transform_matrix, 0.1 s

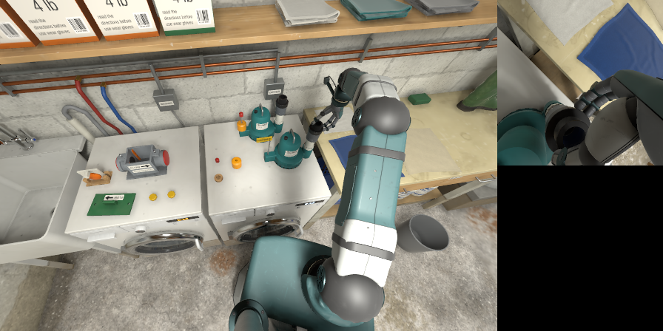R 695 43 227, -28 53 -80, 37 -71 -60, 60, tips 16 9 125, 22 83 125, 4 84 125. Base. Head 15 58. Camera 7 191 879, 51 14 -85, 26 -97 0
matrix: 0.884 0.375 -0.279 0.695 0.467 -0.706 0.532 0.043 0.003 -0.601 -0.800 0.227; gripper: 0.060; thumb: 0.016 0.009 0.125; index: 0.022 0.083 0.125; middle: 0.004 0.084 0.125
base: 0.000 0.000 0.000
head: 0.262 1.012

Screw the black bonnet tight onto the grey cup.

matrix: 1.000 -0.007 0.009 0.689 -0.011 -0.800 0.600 0.041 0.003 -0.601 -0.800 0.226; gripper: 0.044; thumb: 0.015 0.016 0.125; index: 0.021 0.078 0.125; middle: 0.004 0.081 0.125
head: 0.260 1.010
